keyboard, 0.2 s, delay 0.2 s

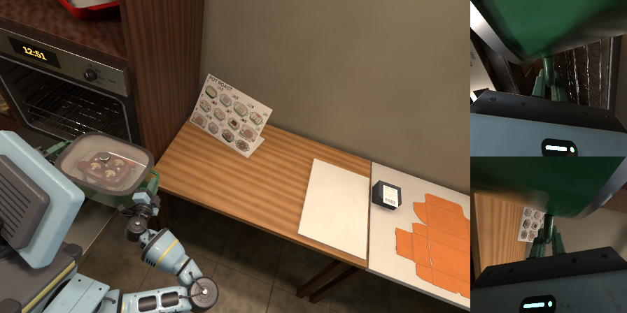R -169 973 620, 13 9 99, -40 -91 14, 13. L -564 973 756, 50 10 86, -40 91 13, 12. Base. Camera 2081, 12 77 63, 99 -15 0

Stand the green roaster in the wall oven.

R> x13 L> x12 B 0 33 0.0
